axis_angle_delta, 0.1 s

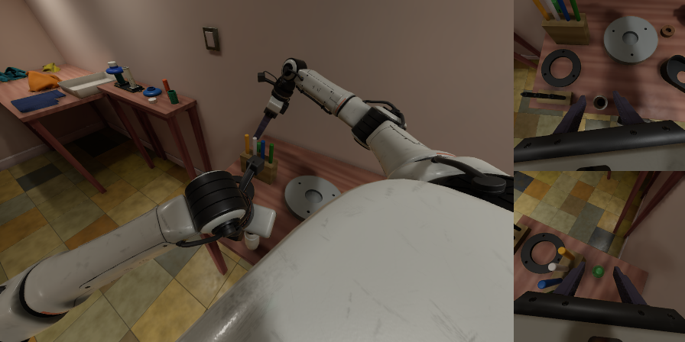R 589 -483 155, 36 23 -91, 54 -84 0, 68. L 305 -198 137, 19 -38 -91, -89 -46 0, 65. Base. Head -42 45. Camera 130 -55 547, 52 -47 -71, -67 -74 0

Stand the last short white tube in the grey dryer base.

right position: 0.0 -0.1 -2.5; rotation: -0.43 -0.21 0.88 0.4
left position: 0.0 0.0 0.0
base: 0.0 0.0 0.0
head: 0.1 0.0
